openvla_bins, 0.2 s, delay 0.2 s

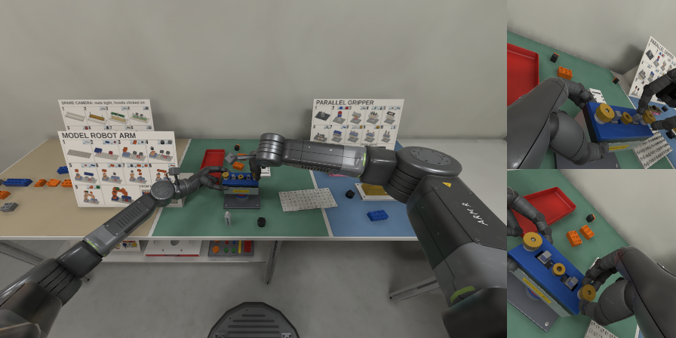R 10 20 659, 0 71 71, -19 -70 69, 18, tips 15 29 125, 24 62 126, 6 62 125, -9 40 64, -21 39 58. L -104 44 686, 94 25 24, -1 71 -70, 53, tips 15 -13 124, 24 -81 126, 7 -81 125, -10 -43 56, -22 -42 51. Base. Head 0 45. Camera 1471, 0 -71 -71

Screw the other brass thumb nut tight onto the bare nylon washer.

128 128 128 128 183 182 5 128 129 128 128 128 128 128 128 128 128 128 127 128 128 127 128 128 128 128 128 128 101 128 128 128 128 128 128 128 128 128 128 128 128 128 128 128 128 128 128 128 128
